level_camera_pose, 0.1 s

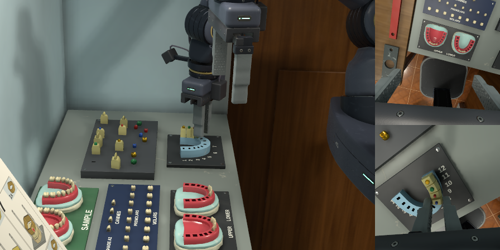R 50 535 1203, 0 100 0, 47 0 88, 16. L 73 306 868, 0 100 0, -19 0 98, 110. Base. Camera 580, 2 40 92, 100 -4 0
R513634551500600500547500588016 L518576467500600500481500598110 B500500500

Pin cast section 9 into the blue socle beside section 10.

R513635551500600500547500588014
